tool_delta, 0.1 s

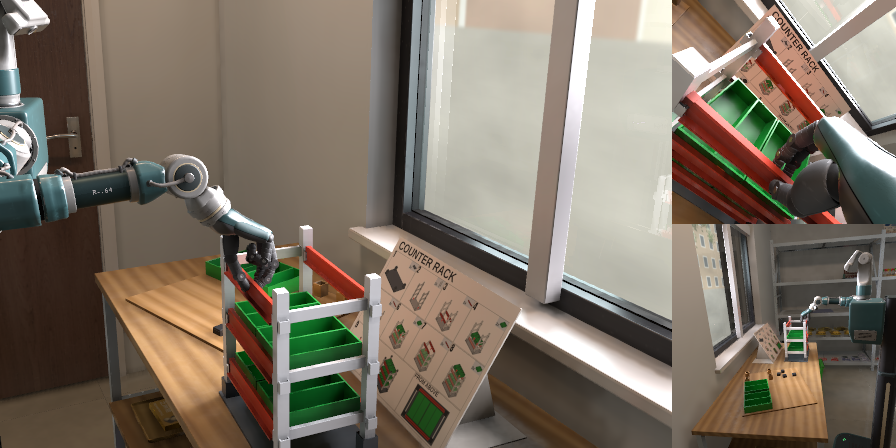R -136 480 1184, 9 98 -16, 89 -1 46, 6, tips 15 36 124, 24 58 125, 7 57 125, -10 43 56, -22 42 51. Base. Camera 776, 1 30 95, 100 -2 0

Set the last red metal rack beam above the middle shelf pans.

R500500501500500500502t500499500i500502500m500502500r500500500l501500500
